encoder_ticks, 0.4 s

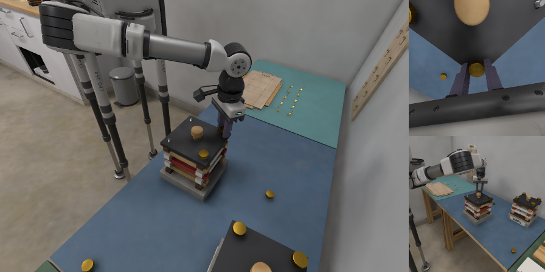R joints 55 112 -92 113 -70 80 164, 686 27 194, 0 0 -100, -96 29 0, 27. Torso joints 653. Base. Camera 985 -347 613, -52 51 -69, 66 75 6
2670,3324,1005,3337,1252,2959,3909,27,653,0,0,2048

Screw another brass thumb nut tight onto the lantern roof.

2669,3325,1006,3335,1253,2959,3914,42,653,0,0,2048
